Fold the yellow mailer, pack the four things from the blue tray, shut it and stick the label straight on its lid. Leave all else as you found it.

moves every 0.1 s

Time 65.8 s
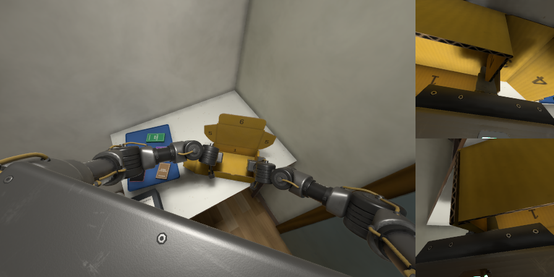C556 R561701349511580558402499520009e602617270 L506702358509589544402500519000e433625314 E518556

hold
hold
L501484500
L501467500
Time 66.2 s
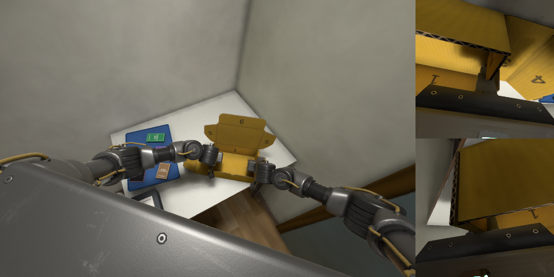C556 R561701349511580558402499520009e602617270 L506700358509589544402500519000e432626313 E518556

L501457501
L498461502501501500500e497504494
L491474509503502496500
L482491516505504491500
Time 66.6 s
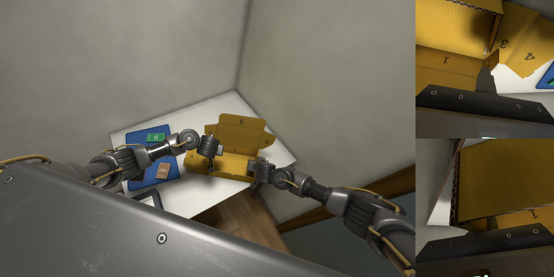C556 R561701349512580559402499520009e602617270 L505685359511588545402502521000e428626312 E518556

L476502520507505488500
L477507519507505488500
L485520513504504492500
L495532504502502496500
